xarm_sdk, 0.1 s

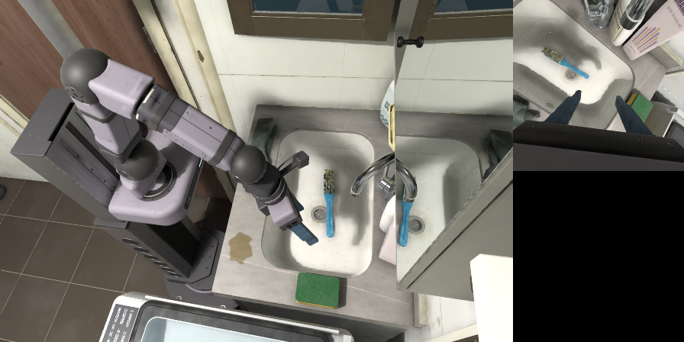R 479 -74 873, 35 1 -94, 46 -87 16, 83. Camera 539 -386 1651, -22 48 -85, 97 18 -15
arm.set_servo_cartesian([478.8, -74.0, 873.0, 170.2, -18.0, 30.7])
arm.set_gripper_position(551)

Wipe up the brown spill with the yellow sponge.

arm.set_servo_cartesian([476.8, -116.7, 878.9, 173.1, -20.3, 21.3])
